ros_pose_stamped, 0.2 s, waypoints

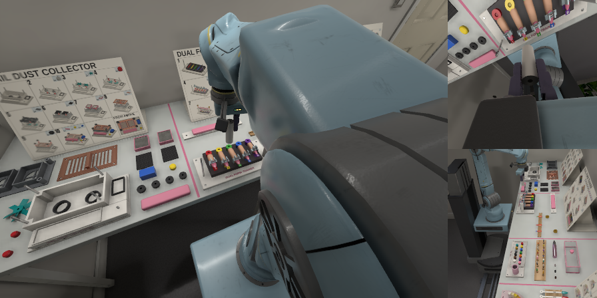R 327 18 206, 0 -1 -100, -26 -97 1, 20. Base. Camera 12 155 502, 61 -26 -75, -38 -92 0
pose: {position: {x: 0.3271, y: 0.0180, z: 0.2055}, orientation: {x: 0.991, y: -0.132, z: 0.001, w: 0.003}}
gripper: {position: 0.0204}
base: {forward: 0.0000, left: 0.0000, turn_left: 0.000}

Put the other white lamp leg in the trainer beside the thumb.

pose: {position: {x: 0.3287, y: 0.1027, z: 0.1989}, orientation: {x: 0.991, y: -0.132, z: 0.000, w: 0.000}}
gripper: {position: 0.0108}
base: {forward: 0.0000, left: -0.0002, turn_left: 0.000}
